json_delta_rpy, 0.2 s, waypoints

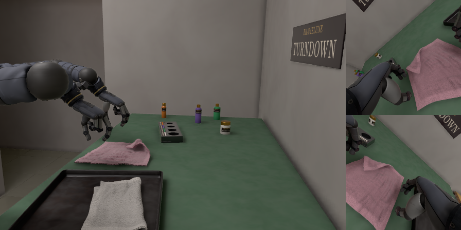R 477 -24 99, 4 -1 -100, 96 -29 4, 42, tips 15 18 124, 24 75 125, 6 75 125, -10 40 66, -22 39 60. L 546 172 98, 5 -1 -100, -96 27 -5, 42, tips 15 -18 124, 24 -75 126, 6 -75 126, -10 -41 66, -21 -39 60. Base. Camera 532 -1087 404, 19 96 -21, 98 -20 1

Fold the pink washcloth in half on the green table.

{"right": {"position": {"x": -3.0, "y": 13.3, "z": -16.5}, "rotation": {"roll": 0.0, "pitch": 0.0, "yaw": 3.2}, "grip": 0.22, "thumb": {"thumb_x": 0.0, "thumb_y": 11.5, "thumb_z": 0.0}, "index": {"index_x": 0.0, "index_y": -11.5, "index_z": 0.0}, "middle": {"middle_x": 0.0, "middle_y": -11.9, "middle_z": 0.0}, "ring": {"ring_x": -0.1, "ring_y": 0.0, "ring_z": -0.5}, "little": {"little_x": 0.6, "little_y": -0.4, "little_z": -0.6}}, "left": {"position": {"x": 21.5, "y": -20.2, "z": -15.8}, "rotation": {"roll": 0.0, "pitch": 0.0, "yaw": 6.0}, "grip": 0.20, "thumb": {"thumb_x": 0.0, "thumb_y": -12.0, "thumb_z": 0.0}, "index": {"index_x": 0.0, "index_y": 12.8, "index_z": -0.5}, "middle": {"middle_x": 0.0, "middle_y": 12.8, "middle_z": -0.5}, "ring": {"ring_x": 0.0, "ring_y": 0.0, "ring_z": 0.3}, "little": {"little_x": 0.4, "little_y": 0.0, "little_z": -0.6}}, "base": {"forward": -0.1, "left": 0.0, "turn_left": 0.0}}
